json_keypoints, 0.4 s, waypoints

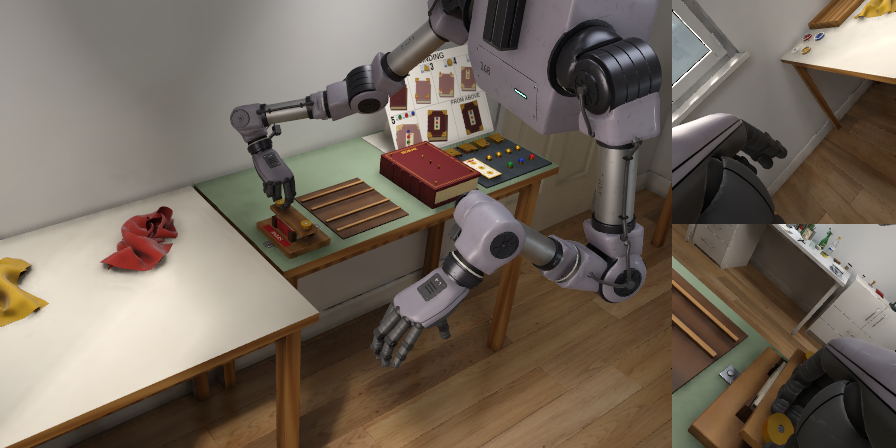R 365 -477 77, -1 2 -100, -39 92 2, 23, tips 15 27 124, 22 65 125, 5 65 125, -11 40 66, -27 38 59. L 370 290 272, 0 0 -100, -100 0 0, 96, tips 15 12 123, 26 -105 124, 5 -106 125, -16 -106 122, -40 -102 103. Base. Camera 796 1020 1039, -30 -78 -55, -94 34 4
{"right": {"points": [365.8, -479.8, 197.3, 373.1, -497.1, 76.8, 356.5, -457.6, 77.8], "thumb": [14.5, 27.0, 124.4], "index": [22.0, 64.7, 125.2], "middle": [5.0, 65.2, 125.2], "ring": [-11.3, 40.1, 65.9], "little": [-27.1, 37.9, 59.2]}, "left": {"points": [370.0, 290.3, 391.8, 312.0, 290.3, 271.8, 428.0, 290.3, 271.8], "thumb": [15.0, 12.0, 123.1], "index": [25.9, -105.4, 124.4], "middle": [5.0, -106.2, 125.3], "ring": [-16.1, -106.3, 121.7], "little": [-39.7, -102.0, 103.2]}, "base": [0.0, 0.0, 0.000]}

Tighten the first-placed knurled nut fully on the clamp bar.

{"right": {"points": [365.3, -478.9, 198.4, 367.3, -487.9, 78.1, 362.1, -463.2, 78.8], "thumb": [16.6, 45.7, 118.4], "index": [21.0, 56.3, 122.7], "middle": [5.0, 56.8, 122.0], "ring": [-11.3, 40.1, 62.9], "little": [-27.1, 37.9, 57.2]}, "left": {"points": [369.9, 290.4, 391.8, 311.9, 290.5, 271.8, 427.9, 290.4, 271.8], "thumb": [15.0, 11.9, 123.1]}, "base": [-0.1, 0.1, 0.000]}
